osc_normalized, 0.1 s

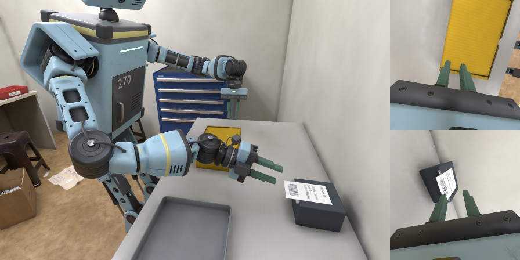R 678 -277 125, 95 -2 -30, 30 -1 95, 35. L 525 86 151, 0 -31 -95, -100 1 0, 21. Base. Camera 595 -809 518, -24 87 -44, 97 25 -5

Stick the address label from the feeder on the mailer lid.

[0.000, 0.000, 0.000, 0.000, 0.000, 0.000, 0.36, 0.000, 0.000, 0.000, 0.000, 0.000, 0.000, 0.62, 0.000, 0.000, 0.000]
